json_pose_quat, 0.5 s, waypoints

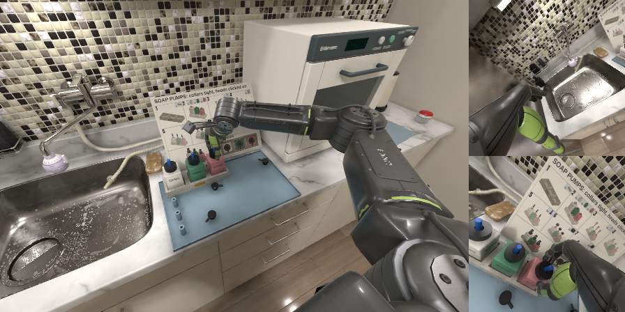R 583 -218 976, -3 1 -100, 100 -7 -3, 43, tips 15 17 124, 24 75 125, 5 76 125, -10 41 58, -22 41 52. L 363 422 1269, 0 0 -100, -100 0 0, 96, tips 15 12 123, 21 -106 124, 4 -106 125, -13 -107 122, -28 -104 102. Base. Head -28 41. Camera 96 -39 1405, 66 -35 -66, -47 -88 0
{"right": {"position": [0.583, -0.218, 0.976], "rotation": [0.013, -0.731, -0.683, 0.008], "gripper": 0.043, "thumb": [0.015, 0.017, 0.124], "index": [0.024, 0.075, 0.125], "middle": [0.005, 0.076, 0.125], "ring": [-0.010, 0.041, 0.058], "little": [-0.022, 0.041, 0.052]}, "left": {"position": [0.363, 0.422, 1.269], "rotation": [0.001, 0.707, -0.707, 0.000], "gripper": 0.096, "thumb": [0.015, 0.012, 0.123], "index": [0.021, -0.106, 0.124], "middle": [0.004, -0.106, 0.125], "ring": [-0.013, -0.107, 0.122], "little": [-0.028, -0.104, 0.102]}, "base": [0.000, 0.000, 0.000], "head": [-0.489, 0.717]}

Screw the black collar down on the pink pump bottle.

{"right": {"position": [0.583, -0.221, 0.978], "rotation": [0.013, -0.353, -0.936, 0.001], "gripper": 0.044, "index": [0.024, 0.076, 0.125], "middle": [0.006, 0.077, 0.125], "ring": [-0.010, 0.041, 0.062], "little": [-0.021, 0.039, 0.056]}, "left": {"position": [0.363, 0.422, 1.268], "rotation": [0.000, 0.707, -0.707, 0.000]}}
